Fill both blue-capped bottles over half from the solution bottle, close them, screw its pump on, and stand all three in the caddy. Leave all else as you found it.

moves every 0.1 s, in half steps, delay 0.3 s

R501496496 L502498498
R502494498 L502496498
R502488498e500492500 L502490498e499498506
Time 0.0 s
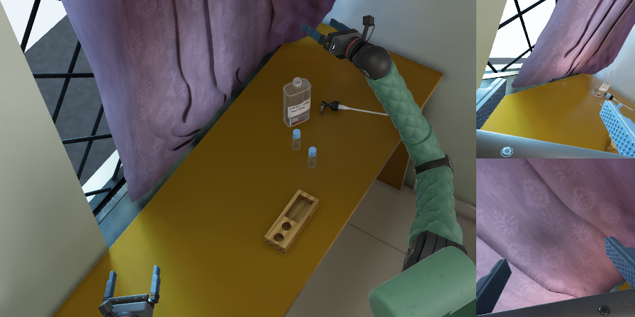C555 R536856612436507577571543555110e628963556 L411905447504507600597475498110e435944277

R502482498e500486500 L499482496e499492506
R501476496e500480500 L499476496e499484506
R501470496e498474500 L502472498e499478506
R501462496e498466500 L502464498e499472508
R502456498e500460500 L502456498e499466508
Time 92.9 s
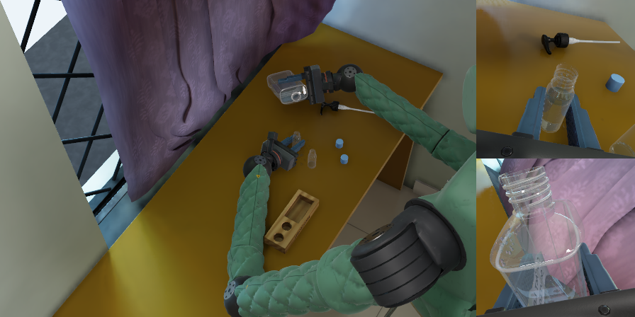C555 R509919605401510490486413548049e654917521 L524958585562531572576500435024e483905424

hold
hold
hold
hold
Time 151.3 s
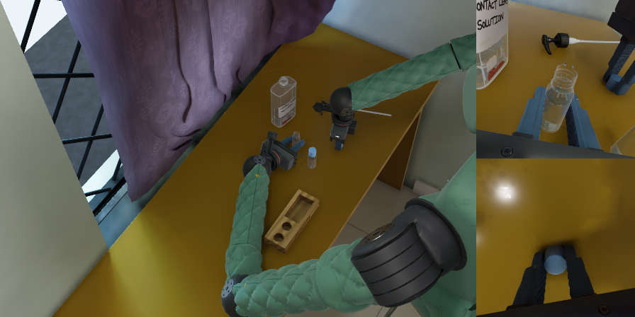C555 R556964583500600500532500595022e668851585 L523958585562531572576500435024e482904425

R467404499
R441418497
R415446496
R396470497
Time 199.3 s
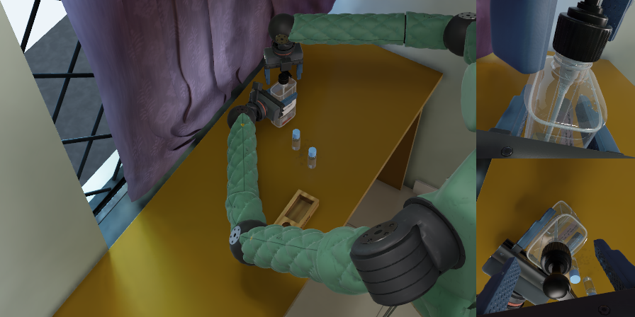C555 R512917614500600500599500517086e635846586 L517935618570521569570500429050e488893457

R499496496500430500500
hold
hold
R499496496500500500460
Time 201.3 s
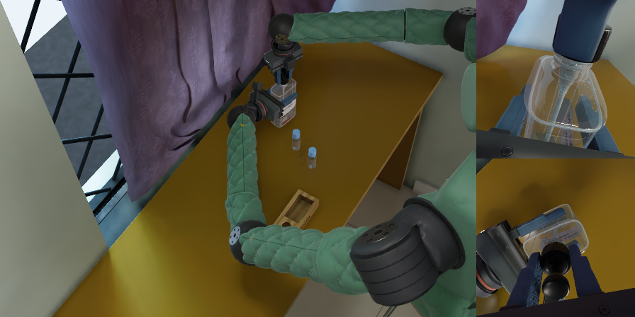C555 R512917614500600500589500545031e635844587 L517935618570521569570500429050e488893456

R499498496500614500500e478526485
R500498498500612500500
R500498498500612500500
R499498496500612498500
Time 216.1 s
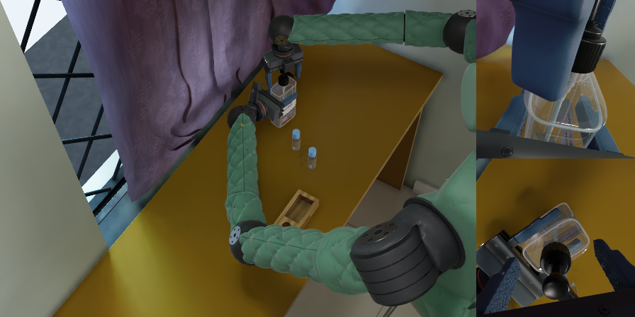C555 R512919614501600500588500548086e635845586 L517935618570521569570500429050e488893457

R500496498500472500500
hold
R499496496500500500460
R499496496500502500460
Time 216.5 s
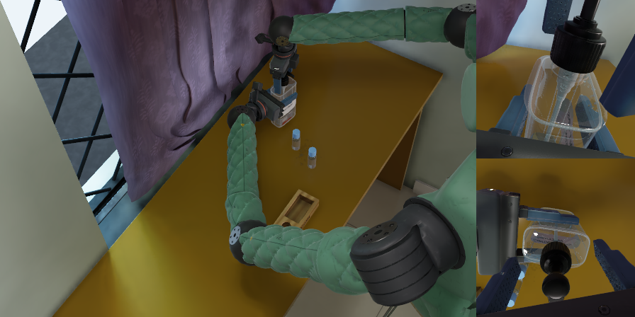C555 R512919614500600500537500593086e635841588 L517935618570521569570500429050e488893457

R499496496500502500460
R500496498500500500460
R500496498500500500460
R500496498500500500490
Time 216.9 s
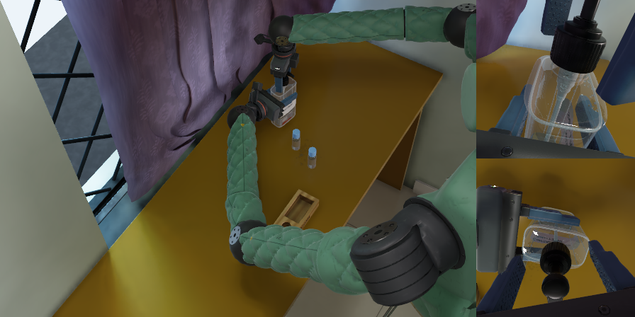C555 R512918614500600500535500594064e635841588 L517935618570521569570500429050e488893457

R499496496502508500490
R499498496502544500490e479506495
R500498498500584500500
R500498498500604500500
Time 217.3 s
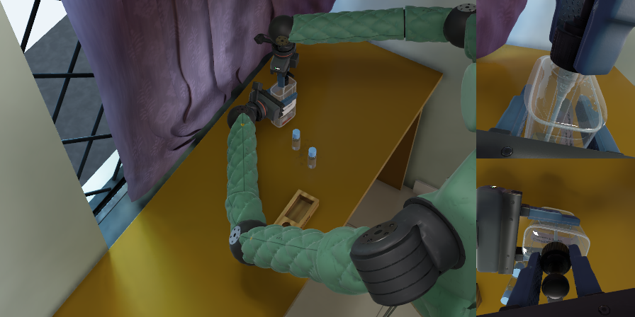C555 R512918614500600499535501594031e635841588 L517935618570521569570500429050e488893457

R500498498500610498500
R499498496502608500500
R499498496502610500500e480524487
R501498496500612500500
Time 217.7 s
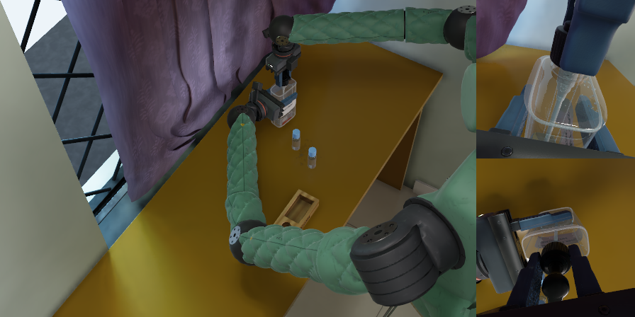C555 R512919614500600499576500565031e635843587 L517935618570521568570500429050e488893457

R499498496500610498500
R499498496500610498500
R499498496500610498500e478524485
R500498498500612500500
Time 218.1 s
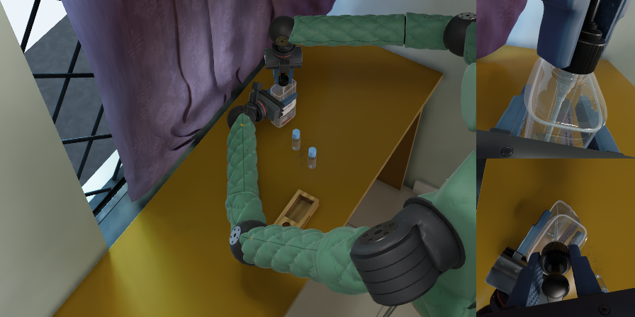C555 R512919614500600500600500493031e635848585 L517935618570521569570500429050e488893457

R500498498500612500500
R499498496500610500500
R499498496500602500500
R500498498500568500500
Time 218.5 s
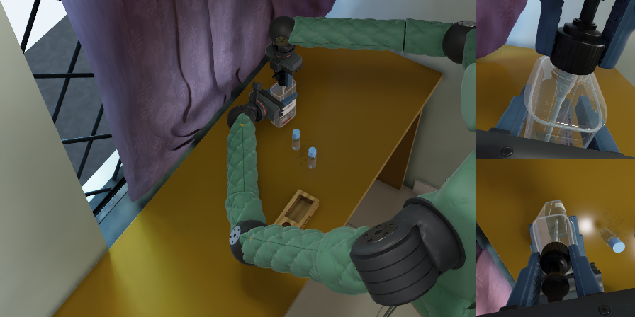C555 R512919614500600500565500424031e635853583 L517935618570521568570499429050e488893457

R498498500500536500500
hold
R500498498
L498496500502486502535
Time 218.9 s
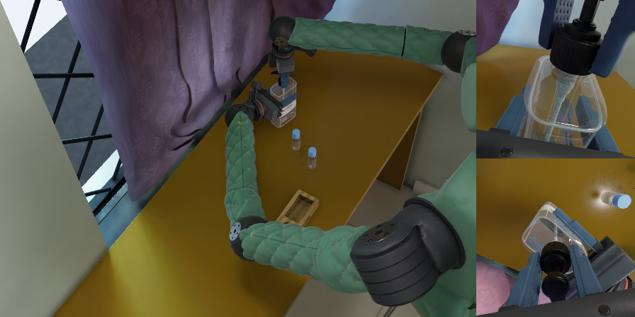C555 R512919613500600500510500400032e635858580 L517935618574521564566500425050e488891459

hold
hold
hold
hold
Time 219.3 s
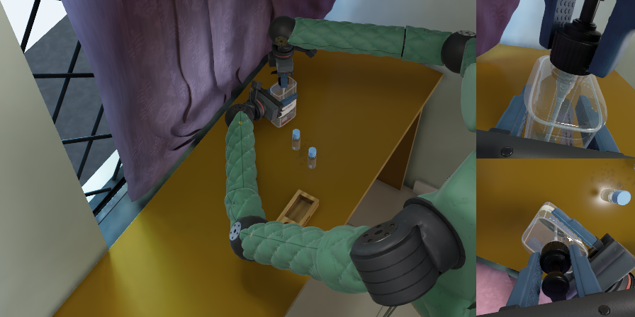C555 R512919613500600500507500400031e635858580 L517935618573521565566499425050e488892459

hold
L497494496
L486486484500500500500
L469478468
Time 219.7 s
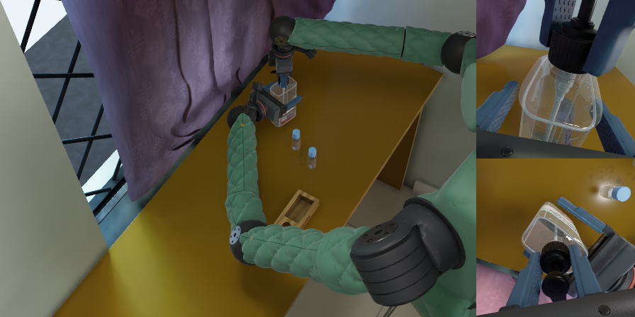C555 R512919614500600500502500400031e635859580 L517935618570521569570500429085e488893457

L448466449
L436458435500500500471
L436458424495500505500
L454470424488500512500
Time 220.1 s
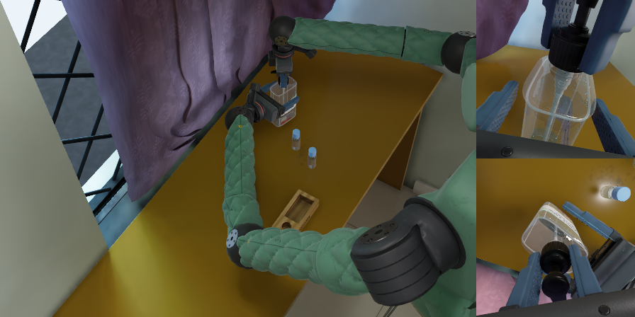C555 R512919614500600500502500400031e634859580 L514933615569521569570500429085e485893453

L485486438481500519500e426450466
L513504454475502524500
L531512465474502528500
L534516467472500530500
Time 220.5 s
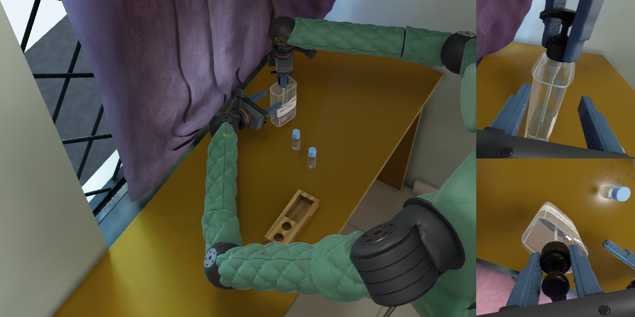C555 R512919614500600500502500400031e635859580 L502926601568527568571500429056e470889438

L533516465472500530500
L531514463472500528500
L531514461472500528500
L531512463472500528500
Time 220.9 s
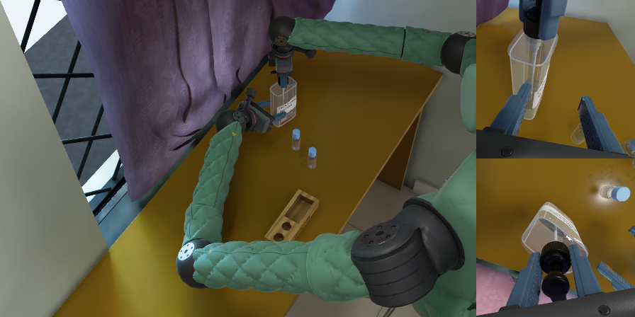C555 R512919614500600500502500400031e635859580 L507929593561551561571500429056e456876436

L531512463472500526500
L529510465474500526500
L522508472479500521500
L515504482484500514500
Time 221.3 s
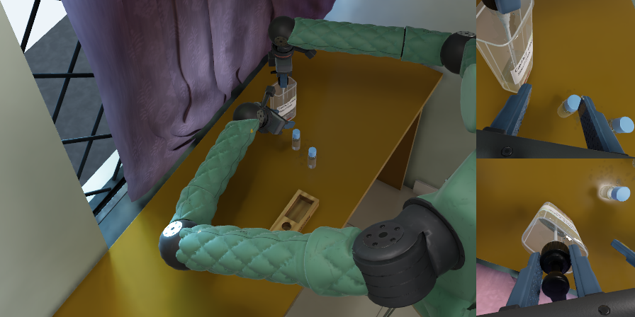C555 R512919613500600500502500400031e634859580 L513932586548573549571501429056e448861441

L506502489491500507500
hold
hold
hold
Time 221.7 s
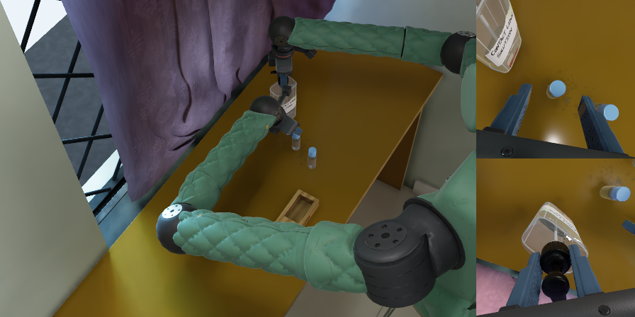C555 R512919614500600500502500400031e634859580 L518935580536586537571500430056e448855447

hold
hold
L504496497
hold
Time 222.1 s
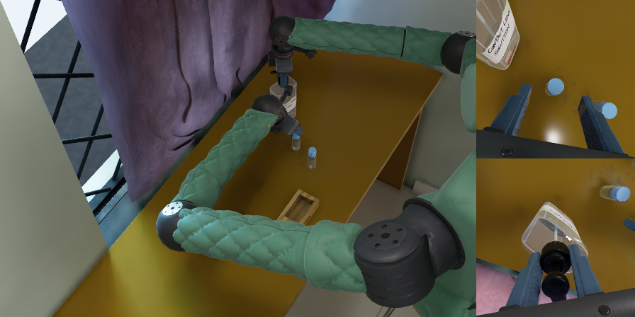C555 R512919614500600500502500400031e635859580 L518935580535587536571500429056e448855448

hold
hold
L504516501
L511534506500502500500
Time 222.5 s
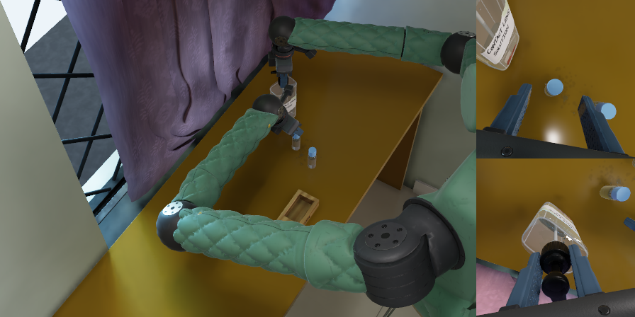C555 R512919614500600500502500400031e635859580 L518935580535587536571500429056e448855448

L516550510
L516552512
L514550510
L514536510
